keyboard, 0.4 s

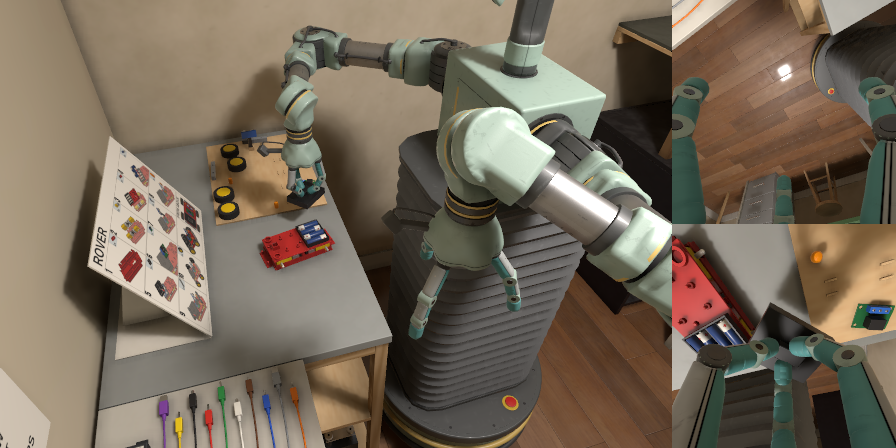R -97 728 944, 0 100 0, 52 0 85, 13, tips 0 -14 144, 13 7 145, -13 7 145. L 149 512 424, 0 100 0, -29 0 96, 142, tips 0 82 147, 71 -41 147, -71 -41 147. Base. Camera 825, -2 67 74, 100 2 0

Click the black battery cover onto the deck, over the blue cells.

R> d15 r1 s66 q40 x13
